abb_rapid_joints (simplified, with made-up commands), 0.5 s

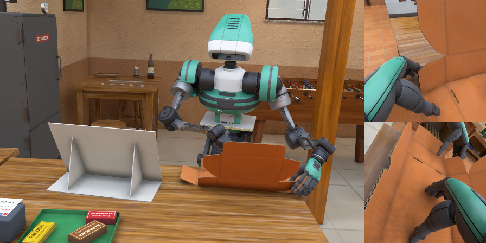R joints 61 10 -65 78 67 -62 -31, 483 131 794, 2 3 -100, 10 99 3, 95, tips 14 -10 123, 20 101 126, 4 99 124, -12 101 122, -28 99 105. L joints 14 27 20 92 64 -71 4, 531 355 814, 11 -63 -77, -99 -15 -1, 81, tips 15 -1 126, 21 -95 127, 4 -100 126, -12 -101 121, -28 -100 104. Torso joints 221. Base. Camera 2089 284 1461, -93 -24 -26, -26 96 4
T_ROB_R: MoveAbsJ [60.5,9.8,-64.7,78.4,67.4,-61.7,-30.7], v10, fine, tool0;
T_ROB_R: g_MoveTo 94.8;
T_ROB_R: Set_thumb [14.2,-10.0,123.0];
T_ROB_R: Set_index [20.3,100.7,125.8];
T_ROB_R: Set_middle [4.4,98.8,124.0];
T_ROB_R: Set_ring [-12.2,101.4,121.5];
T_ROB_R: Set_little [-27.8,99.4,105.0];
T_ROB_L: MoveAbsJ [13.8,27.4,20.4,92.4,63.6,-70.7,3.8], v10, fine, tool0;
T_ROB_L: g_MoveTo 81.5;
T_ROB_L: Set_thumb [15.1,-1.0,126.1];
T_ROB_L: Set_index [20.6,-95.1,127.3];
T_ROB_L: Set_middle [4.1,-99.9,125.7];
T_ROB_L: Set_ring [-12.4,-100.8,121.5];
T_ROB_L: Set_little [-27.7,-100.4,104.2];
Set_torso [221.3];
Set_base [0.0,0.0,0.0];

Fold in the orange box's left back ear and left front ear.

T_ROB_R: MoveAbsJ [60.1,9.5,-65.3,76.8,67.3,-61.5,-31.6], v20, fine, tool0;
T_ROB_R: g_MoveTo 79.2;
T_ROB_R: Set_thumb [15.0,-0.3,125.5];
T_ROB_R: Set_index [21.3,97.7,126.8];
T_ROB_R: Set_middle [3.9,99.0,126.0];
T_ROB_R: Set_ring [-12.3,100.7,121.5];
T_ROB_R: Set_little [-28.2,100.8,104.7];
T_ROB_L: MoveAbsJ [2.6,25.1,25.0,111.4,62.7,-74.2,13.1], v200, fine, tool0;
T_ROB_L: g_MoveTo 93.9;
T_ROB_L: Set_thumb [15.0,7.1,124.3];
T_ROB_L: Set_index [21.8,-104.1,123.5];
T_ROB_L: Set_middle [4.1,-100.4,125.6];
T_ROB_L: Set_little [-27.8,-100.2,104.1];
Set_torso [220.0];
Set_base [0.1,0.2,0.0];
